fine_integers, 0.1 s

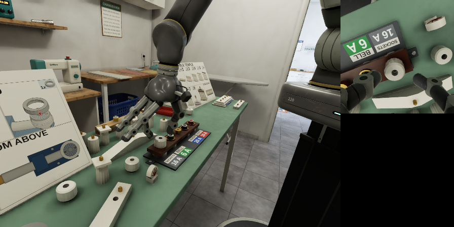R 508 -165 97, 6 -2 -100, 95 30 5, 51, tips 0 -38 176, 30 125 157, 0 36 178, -30 125 157. Base. Camera 637 325 340, -29 -89 -34, -96 28 7
50816,-16516,9729,18194,24816,273,5128,0,-3845,17610,3035,12499,15652,0,3613,17793,-3034,12492,15683,0,0,0

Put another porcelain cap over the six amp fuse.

50823,-16516,9819,11999,28312,29,5196,0,-3872,17617,3034,12491,15661,0,3622,17786,-3034,12483,15691,18,-3,2
